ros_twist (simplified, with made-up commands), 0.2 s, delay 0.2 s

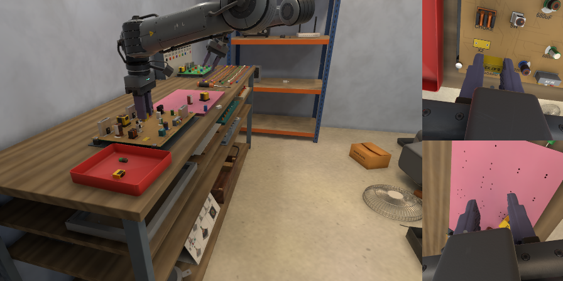R 348 -317 915, 47 11 -87, -70 -56 -45, 39. L 271 249 864, 2 -1 -100, 19 -98 1, 25. Base. Camera -276 832 1127, 43 -80 -43, -89 -46 -3

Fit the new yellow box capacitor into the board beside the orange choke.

right_twist: {linear: {x: 0.004, y: -0.171, z: -0.145}, angular: {x: 0.02, y: 0.90, z: -1.15}}
right_gripper: {position: 0.039}
left_twist: {linear: {x: -0.003, y: 0.005, z: -0.056}, angular: {x: 0.01, y: 0.02, z: 0.00}}
left_gripper: {position: 0.000}
cmd_vel: {linear: {x: 0.000, y: 0.000}, angular: {z: 0.00}}
